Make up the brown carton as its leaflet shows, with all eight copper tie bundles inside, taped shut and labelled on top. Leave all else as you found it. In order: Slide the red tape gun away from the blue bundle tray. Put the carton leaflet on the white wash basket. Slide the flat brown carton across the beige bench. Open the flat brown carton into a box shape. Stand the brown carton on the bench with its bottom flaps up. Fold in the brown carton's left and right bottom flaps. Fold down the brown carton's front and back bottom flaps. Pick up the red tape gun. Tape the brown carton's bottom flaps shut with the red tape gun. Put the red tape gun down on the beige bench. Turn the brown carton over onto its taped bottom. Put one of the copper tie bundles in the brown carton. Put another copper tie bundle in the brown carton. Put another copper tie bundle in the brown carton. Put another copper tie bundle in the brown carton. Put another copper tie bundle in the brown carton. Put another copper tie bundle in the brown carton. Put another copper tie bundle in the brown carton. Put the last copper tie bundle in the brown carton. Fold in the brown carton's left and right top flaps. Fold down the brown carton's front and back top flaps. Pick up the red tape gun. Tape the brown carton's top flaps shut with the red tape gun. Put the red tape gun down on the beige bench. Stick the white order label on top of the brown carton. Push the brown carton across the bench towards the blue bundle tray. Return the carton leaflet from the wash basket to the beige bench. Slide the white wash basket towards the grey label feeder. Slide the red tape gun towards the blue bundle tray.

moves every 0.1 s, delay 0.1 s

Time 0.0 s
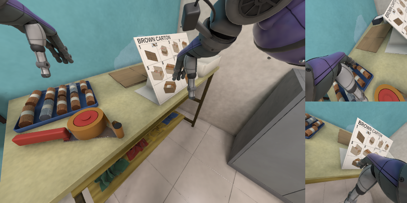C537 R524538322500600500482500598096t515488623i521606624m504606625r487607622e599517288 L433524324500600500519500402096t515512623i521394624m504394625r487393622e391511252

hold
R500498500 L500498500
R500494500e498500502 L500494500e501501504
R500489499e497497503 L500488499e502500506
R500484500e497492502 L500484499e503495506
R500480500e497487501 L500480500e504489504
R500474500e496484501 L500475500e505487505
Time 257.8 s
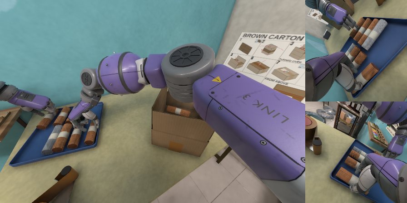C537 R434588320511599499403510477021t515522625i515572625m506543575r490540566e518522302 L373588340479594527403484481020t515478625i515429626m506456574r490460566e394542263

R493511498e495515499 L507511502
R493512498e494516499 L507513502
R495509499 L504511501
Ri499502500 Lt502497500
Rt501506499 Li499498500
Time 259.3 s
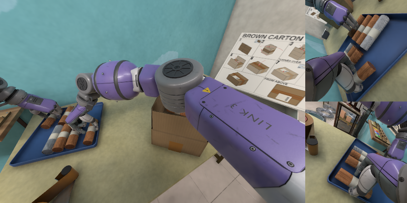C537 R430591319512599500403512477026t514513624i515564625m506543575r490540566e514528301 L376593341479594527403484481020t515481625i515435626m506456574r490460566e394545262

Ri501495500 Lt503470491i505525489m500500497r500500497
Ri501495500 Lt504461485i507534482
Ri501495500 Lm500500497r500500497
Ri500495500 Lt504463486i504535482m500500497r500500497
R501508501t501510500i501493498m500500499 Lm500500497
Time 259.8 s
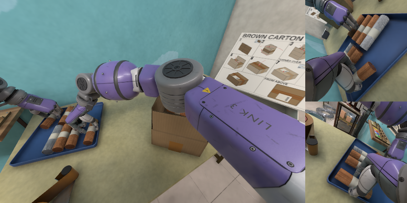C537 R430591319512599500403512477023t515513624i516558626m506543575r490540566e514528301 L376593341479594527403484481015t514477624i516437625m506456570r490460563e394545262

Rt502525496i503481491m500500497r500500498 Lt506463486m500500497r500500497
Rt503539490i506470483r500500497
Rt504543487i507469481m500500497 Lm500500497r500499497
Ri507469482m500500497r500500497
Rt504543487m500500497r500500497 Li507534483m500500497r500499498
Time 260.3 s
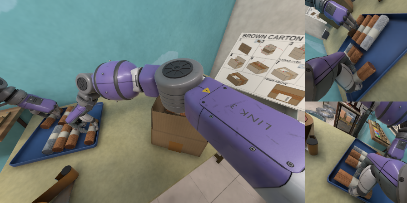C537 R430591319512599500403512477020t515514624i516554624m506543571r490541563e514528301 L376593341479594527403484481016t514477624i515437625m506456566r490459558e394545262

Rm500500497
Rm500500497r500500497
Lm500499499r500499499
Rm500500497r500501497
hold
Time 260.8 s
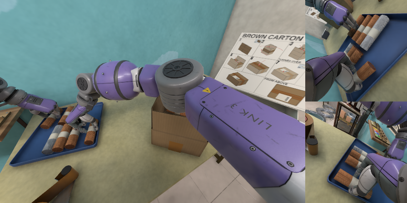C537 R430591319512599500403512477020t515514624i516554625m506544567r490541558e515528301 L376593341479594527403484481016t514477624i515437625m506456563r490458556e394545262

Rm500500497
Rm500501498r499501499
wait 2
R504499502 L495491500
R509490503e514501507 L491482499
R510478503e518498507 L490472498
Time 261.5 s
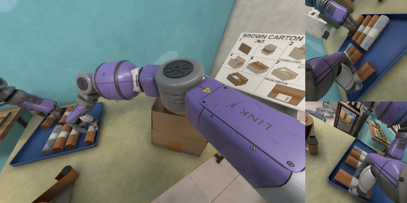C537 R431591319512599500403512477019t514515624i516554625m506545563r489542556e515528301 L376592340479594527403484481016t515477624i515437625m506455563r490457556e394545262

R508468502i507468481m500500499r500501500e513497505 L494466497
R505459501e508491502 L496458498
R503457501 L498458499
R501469500 L499471500
hold
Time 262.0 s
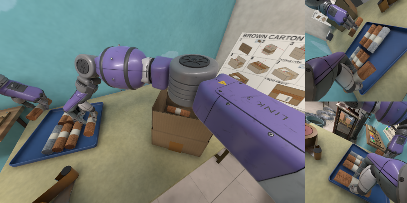C537 R435576320511599499403510477015t513520624i516555625m506545563r489543556e521525303 L372575340479594527403484481016t515477624i515437625m506455563r490457556e395535265

hold
R500499500
R500501499 L501499500
R496510499
R492520498
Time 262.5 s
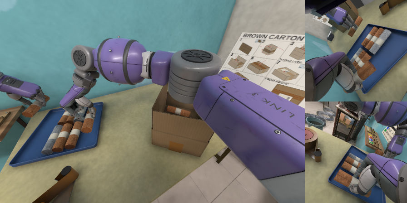C537 R435572320511599499403510477015t513520624i516555625m506545563r489543556e521524303 L372572340479594527403484481016t515477624i515437625m506455563r490457556e396533265

R490525497t506536488
R491525497
R493523498
R494520498e495517497
R496517499e495514498
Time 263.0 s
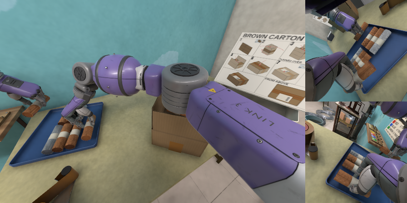C537 R430584319511599499403510477015t514519624i516554625m506545563r489543556e517531302 L372572340479594527403484481016t515477624i515437625m506455563r490457556e396533265

R498512499
R500506499
hold
hold
hold
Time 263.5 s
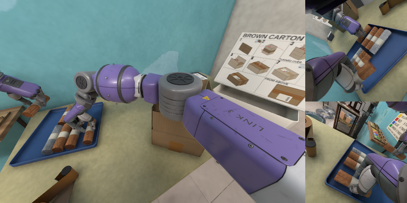C537 R429590319511599499403510477015t514519624i516555625m506545563r489543556e515535302 L372572340479594527403484481016t515477624i515437625m506455563r490457556e396533265

hold
Rt506537487e498492500
Re498484499
Re498481498
hold
hold
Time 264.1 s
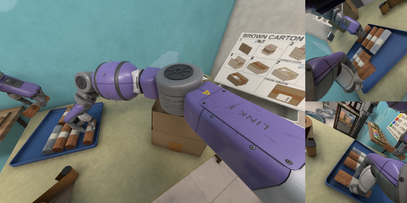C537 R429590319511599499403511477015t514520624i516555625m506545563r489543556e515530301 L372572340479594527403484481016t515477624i515437625m506455563r490457556e396533265

hold
R500499500
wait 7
Rt505528493i505475487
Rt502510499i502491497
Rt500499500i500501500
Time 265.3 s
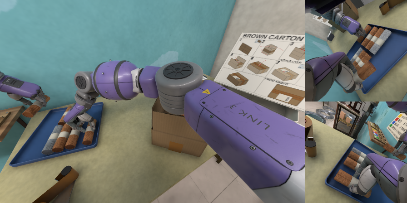C537 R429590319511599499403510477016t515519624i516555625m506545563r489543556e515529301 L372572340479594527403484481016t515477624i515437625m506455563r490457556e396533265

hold
Rt499499499i499501499
Rt500498499i500501499
Rt500496500i499507500m500500502r500499501
Rt501497500i499515500r500499505
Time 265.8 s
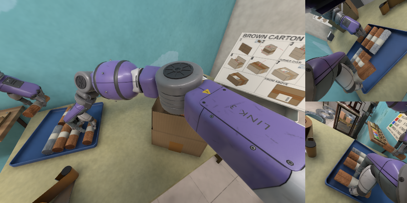C537 R429590319511599499403510477020t514517624i516557625m506545563r489543556e515529301 L372572340479594527403484481016t515477624i515437625m506455563r490457556e396533265

Rt501501501i499512501m500499507r501497507
Rt501505500m500499504r501498507
R501501500t500506500m500500506
R503504500t500506500m500500505r500500503
R506508501m500500505
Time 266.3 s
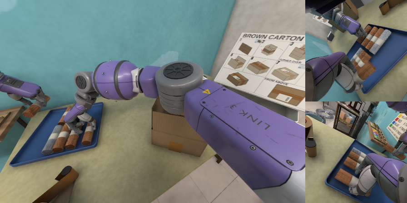C537 R429590319511599499403510477024t515518624i515571626m507544569r490540564e515529301 L372572340479594527403484481016t515477624i515437625m506455563r490457556e396533265

R507509501e508509504
R507508501e508510504
hold
R502502501
hold
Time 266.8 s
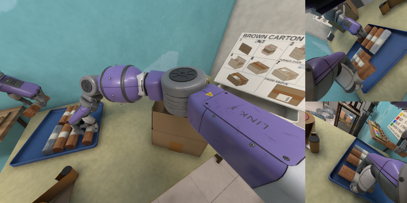C537 R432593319511599499403510477018t515525624i515572626m507544574r490540566e518532303 L372572340479594527403484481016t515477624i515437625m506455563r490457556e396533265

Rt499497501
Rt499499501i500496500
Rt500502501i500493500
Rt500504500
Rt500502499i500496499
R501501500t501515496i502484495m500500499r500500499
Rt503528490i505471489m500500497r500500497
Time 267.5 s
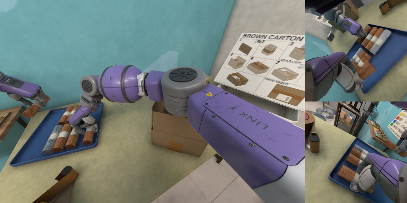C537 R432593319511599499403510477016t515526624i515569626m507544574r490540566e518533303 L372572340479594527403484481016t515477624i515437625m506455563r490457556e396533265

Rt504537484i507463483
Rm500500497r500500497
Rm500500497r500500497
Rm500500497
Rm500500497r500500497
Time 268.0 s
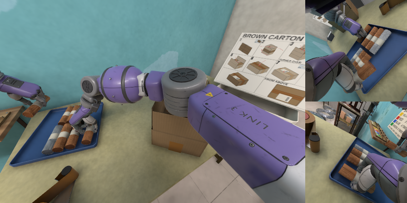C537 R432594319511599499403510477011t516529624i515565625m507544569r490540561e518533303 L372572340479594527403484481016t515477624i515437625m506455563r490457556e396533265

hold
R500497500m500500497r500501497
R500485500e500497501
R500470500m500500497r500501498e503495501
R500457500e503489500
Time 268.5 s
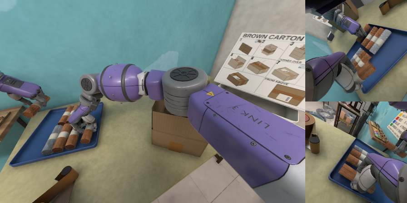C537 R432592319511599499403511477010t516529624i515566625m507544565r490541558e518532303 L372572340479594527403484481016t515477624i515437625m506455563r490457556e396533265

R500453500
R500469499m500501499r500501499
R500488499
hold
hold
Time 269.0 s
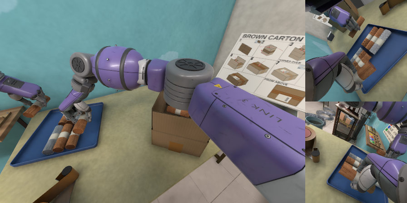C537 R432576319511599499403511477011t516529624i515566625m507545563r490542556e519528303 L372573340479594527403484481016t515477624i515437625m506455563r490457556e396533265

hold
L500498499
R500499499
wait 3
R507492500502498499500 L509497494500499500500
R515486500504496498500 L519495488499498499500
R519482500505495498500 L524495482499497499500
